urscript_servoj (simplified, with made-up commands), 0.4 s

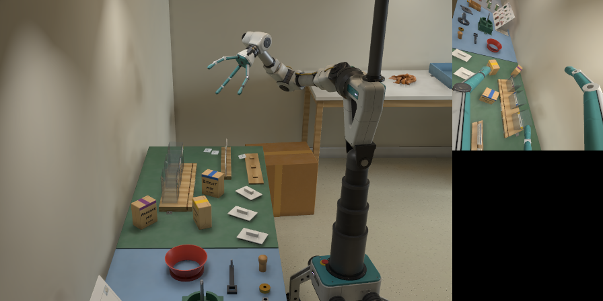R joints 47 61 -9 114 -95 75 -104, 574 -216 475, 70 51 -50, 67 -71 20, 175, tips 0 -96 200, 83 48 200, -83 48 200. Torso joints 415. Base. Camera 860 1881 1156, -13 -89 -43, -99 14 0
servoj([0.8262, 1.0645, -0.1603, 1.9828, -1.6519, 1.3099, -1.8129])
rq_move(0)
set_thumb([0.000, -0.096, 0.200])
set_index([0.083, 0.048, 0.200])
set_middle([-0.083, 0.048, 0.200])
set_torso([0.415])
set_base([0.000, 0.000, 0.0000])

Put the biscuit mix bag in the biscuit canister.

servoj([1.0431, 1.0194, -0.5044, 1.8520, -1.5513, 1.2206, -2.1474])
